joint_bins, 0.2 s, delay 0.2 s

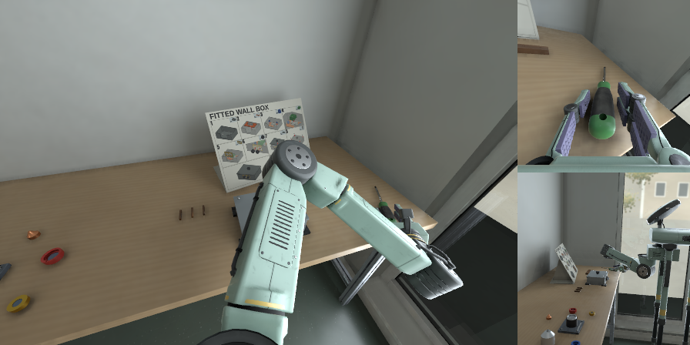R joints 24 107 112 120 153 96 -136, 506 -535 24, 80 -52 -29, -46 -85 25, 45. Torso joints 597. Base. Head -16 37. Camera 239 -23 490, 77 -21 -61, -27 -96 0

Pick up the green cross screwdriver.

139 130 140 125 131 139 117 97 127 128 128 128 128 128
